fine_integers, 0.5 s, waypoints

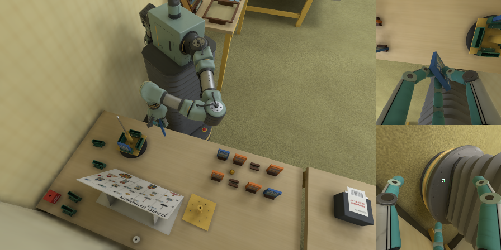R -78 -313 407, -12 48 -87, 42 82 39, 142, tips 0 -82 147, 71 41 147, -71 41 147. L 384 313 969, -5 9 -99, 90 -42 -9, 11, tips 0 16 146, 10 -6 145, -10 -6 145. Base. Camera 633 820 1820, -34 -41 -85, -76 65 -1
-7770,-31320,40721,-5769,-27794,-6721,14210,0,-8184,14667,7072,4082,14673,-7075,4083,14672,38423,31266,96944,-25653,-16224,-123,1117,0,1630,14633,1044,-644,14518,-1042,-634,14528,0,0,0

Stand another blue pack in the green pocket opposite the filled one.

-7777,-31372,40732,-5767,-27800,-6725,14210,0,-8180,14669,7068,4080,14675,-7068,4079,14675,40239,21143,96661,-29941,-4173,707,0,0,945,14323,1112,-161,14445,-1122,-154,14459,9,-4,3
